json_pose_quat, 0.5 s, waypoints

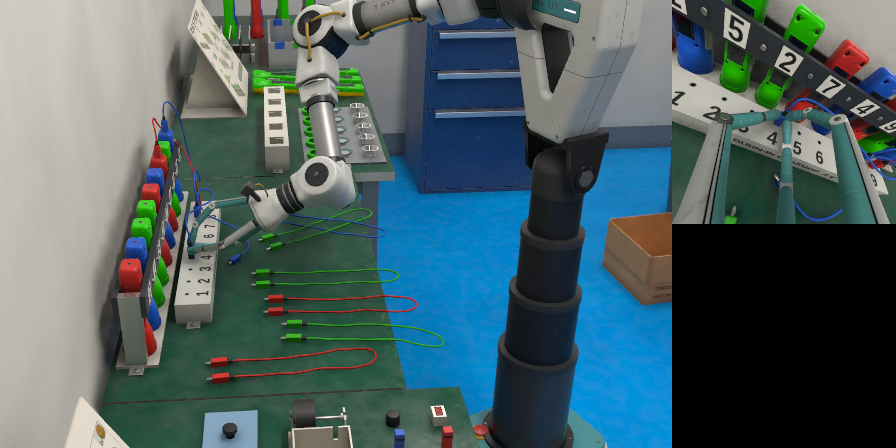R 619 -324 64, 79 -39 -48, -44 -90 1, 5, tips 0 -12 198, 7 5 197, -1 7 197. Base. Camera 1041 1111 863, -41 -79 -45, -89 46 0
{"arm": {"position": [0.619, -0.324, 0.064], "rotation": [0.118, 0.838, -0.190, 0.497], "gripper": 0.005, "thumb": [0.000, -0.012, 0.198], "index": [0.007, 0.005, 0.197], "middle": [-0.001, 0.007, 0.197]}, "base": [0.000, 0.000, 0.000]}

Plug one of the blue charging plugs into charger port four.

{"arm": {"position": [0.616, -0.324, 0.061], "rotation": [0.119, 0.843, -0.189, 0.490], "gripper": 0.009, "thumb": [0.000, -0.015, 0.198], "index": [0.008, 0.006, 0.197], "middle": [-0.003, 0.008, 0.197]}}
